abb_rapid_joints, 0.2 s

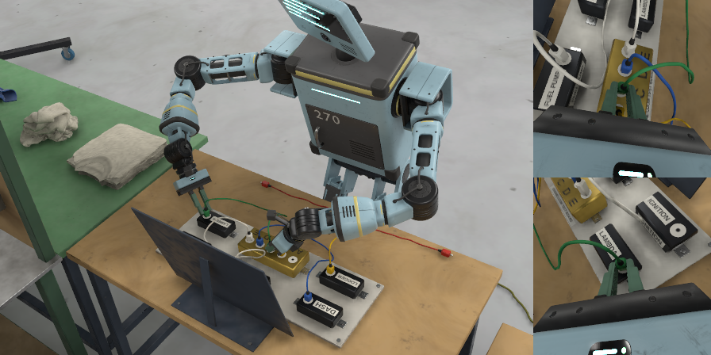R joints 101 66 -109 99 -59 36 -58, 497 -285 68, 25 61 -75, 92 -39 -1, 17. L joints 89 27 -88 82 -76 50 -46, 524 3 73, -1 -65 -76, -100 1 1, 17. Torso joints 475. Base. Camera 1568 840 1419, -61 -48 -63, -57 82 -8
T_ROB_R: MoveAbsJ [101.4,66.2,-108.9,98.8,-58.5,36.2,-57.8], vmax, fine, tool0;
T_ROB_R: g_MoveTo 16.7;
T_ROB_L: MoveAbsJ [89.5,26.7,-88.1,82.2,-76.1,50.3,-46.2], vmax, fine, tool0;
T_ROB_L: g_MoveTo 16.7;
Set_torso [475.0];
Set_base [0.0,0.0,0.0];

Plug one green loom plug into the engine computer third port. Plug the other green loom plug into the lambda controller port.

T_ROB_R: MoveAbsJ [101.5,66.4,-108.9,99.0,-58.5,36.3,-57.7], vmax, fine, tool0;
T_ROB_R: g_MoveTo 0.0;
T_ROB_L: MoveAbsJ [89.3,26.8,-88.1,82.3,-75.9,50.2,-46.4], vmax, fine, tool0;
T_ROB_L: g_MoveTo 0.0;
Set_base [-0.3,-0.1,0.0];
